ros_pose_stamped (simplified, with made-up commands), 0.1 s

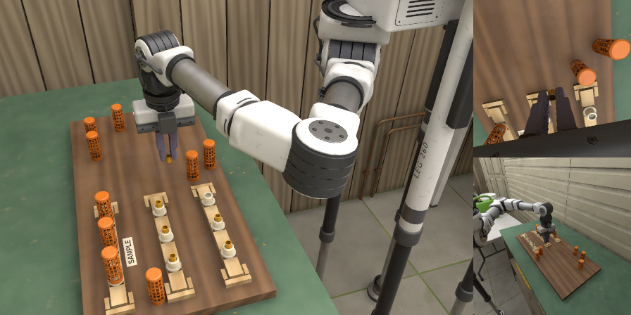R 611 -25 111, 1 0 -100, -100 0 -1, 11. Base. Camera 708 753 702, -24 -75 -62, -95 30 0
pose: {position: {x: 0.6113, y: -0.0247, z: 0.1109}, orientation: {x: -0.709, y: 0.706, z: -0.003, w: 0.005}}
gripper: {position: 0.0111}
base: {forward: 0.0000, left: 0.0000, turn_left: 0.000}

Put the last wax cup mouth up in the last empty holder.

pose: {position: {x: 0.5784, y: 0.0228, z: 0.1012}, orientation: {x: -0.709, y: 0.706, z: -0.001, w: 0.003}}
gripper: {position: 0.0097}
base: {forward: 0.0001, left: 0.0000, turn_left: 0.000}
